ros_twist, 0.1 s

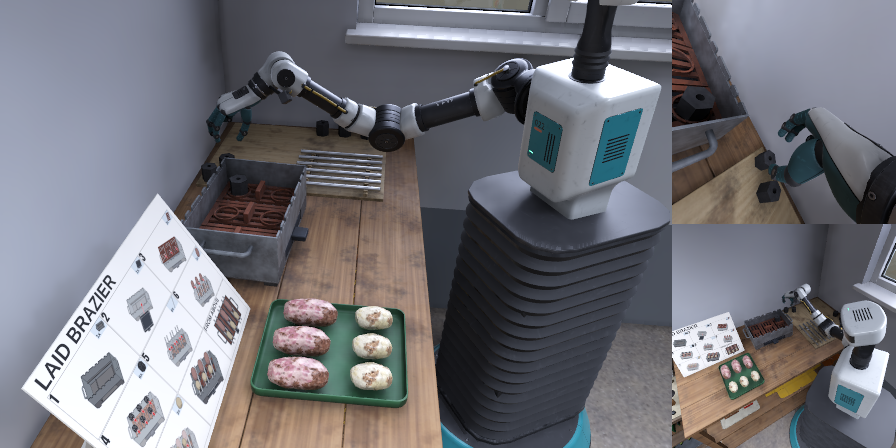R 658 -513 957, 22 -16 -96, 97 9 21, 45, tips 15 17 125, 24 77 126, 7 76 125, -10 40 66, -21 39 60. Base. Camera 891 762 1561, -33 -76 -57, -93 37 3

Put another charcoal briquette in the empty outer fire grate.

twist: {linear: {x: -0.007, y: -0.090, z: -0.062}, angular: {x: 0.19, y: -0.12, z: -0.67}}
gripper: {position: 0.045}
thumb: {thumb_x: 0.000, thumb_y: 0.000, thumb_z: 0.000}
index: {index_x: 0.000, index_y: 0.000, index_z: 0.000}
middle: {middle_x: 0.000, middle_y: 0.000, middle_z: 0.000}
ring: {ring_x: 0.000, ring_y: 0.000, ring_z: 0.000}
little: {little_x: 0.000, little_y: 0.000, little_z: 0.000}
cmd_vel: {linear: {x: 0.000, y: 0.000}, angular: {z: 0.00}}
